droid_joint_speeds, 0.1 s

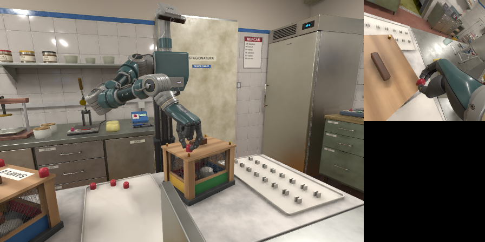R joints 52 35 -51 90 62 -66 -5, 611 -78 209, 0 0 -100, 70 71 0, 14, tips 15 31 124, 24 61 125, 7 61 125, -10 43 56, -22 41 51. Torso joints 891. Base. Camera 1166 -285 406, -93 31 -19, 32 95 -2

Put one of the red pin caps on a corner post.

[-0.06, -0.01, -0.01, -0.04, -0.02, 0.07, -0.04, 1.00, 0.000, 0.000, 0.000, 0.000, 0.000, 0.000, 0.000, 0.000, 0.000, 0.000, 0.000, 0.000, 0.000, 0.000, 0.000, 0.000, 0.000, 0.000, 0.00]
